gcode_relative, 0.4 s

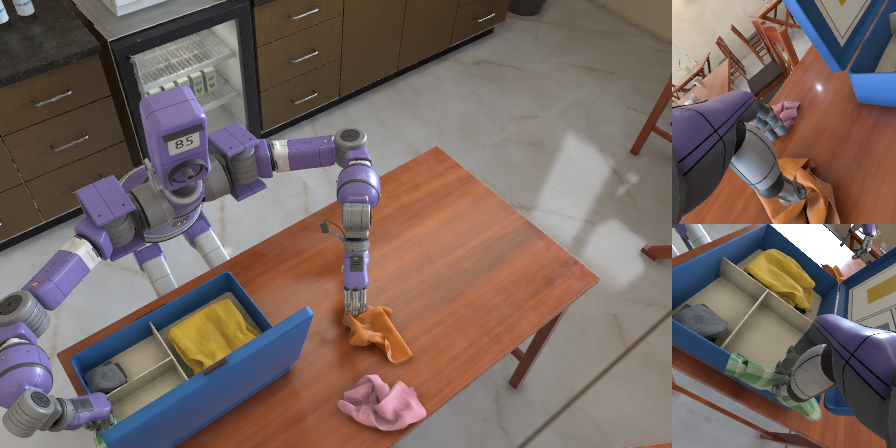R 494 -445 137, 0 -10 -99, 0 99 -10, 0, tips 14 37 125, 22 49 125, 3 48 126, -12 46 122. L 568 218 142, 7 -6 -100, -82 57 -9, 68, tips 15 -5 124, 21 -88 125, 4 -88 125, -13 -89 121. Base. Camera 1216 -372 1486, -50 41 -77, 60 80 3

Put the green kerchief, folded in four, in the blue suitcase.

T1 G91 G1 X0.1 Y22.7 Z-11.3 A-0.4 B0.1 C0.0 S0.0
T2 G91 G1 X0.0 Y0.0 Z0.0 A0.0 B0.0 C0.0 S67.4
